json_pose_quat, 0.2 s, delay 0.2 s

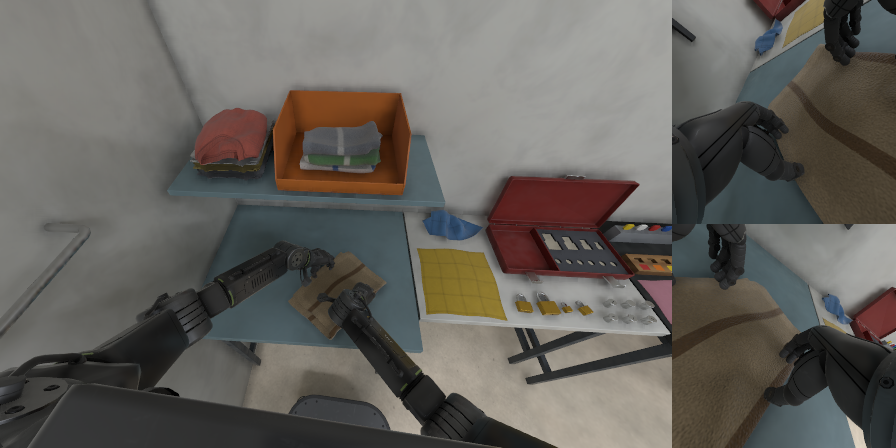R 436 -19 813, 0 0 -100, 91 -42 0, 46, tips 13 10 104, 18 68 105, 3 68 105, -11 69 102, -23 71 92. L 527 105 812, 0 0 -100, -68 73 0, 46, tips 13 -10 105, 18 -68 105, 3 -69 105, -11 -69 102, -24 -71 92. Base. Head 7 50. Camera 129 10 1559, 63 8 -77, 12 -99 0
{"right": {"position": [0.436, -0.019, 0.813], "rotation": [0.002, 0.842, 0.540, -0.001], "gripper": 0.046, "thumb": [0.013, 0.010, 0.104], "index": [0.018, 0.068, 0.105], "middle": [0.003, 0.068, 0.105], "ring": [-0.011, 0.069, 0.102], "little": [-0.023, 0.071, 0.092]}, "left": {"position": [0.527, 0.105, 0.812], "rotation": [0.000, -0.367, 0.930, 0.000], "gripper": 0.046, "thumb": [0.013, -0.010, 0.105], "index": [0.018, -0.068, 0.105], "middle": [0.003, -0.069, 0.105], "ring": [-0.011, -0.069, 0.102], "little": [-0.024, -0.071, 0.092]}, "base": [0.000, 0.000, 0.000], "head": [0.122, 0.880]}

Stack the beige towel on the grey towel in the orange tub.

{"right": {"position": [0.436, -0.018, 0.807], "rotation": [0.002, 0.840, 0.543, -0.001], "thumb": [0.013, 0.011, 0.104], "middle": [0.003, 0.067, 0.105]}, "left": {"position": [0.525, 0.102, 0.806], "rotation": [0.004, -0.361, 0.933, 0.001], "ring": [-0.011, -0.068, 0.102], "little": [-0.023, -0.070, 0.092]}, "head": [0.123, 0.879]}
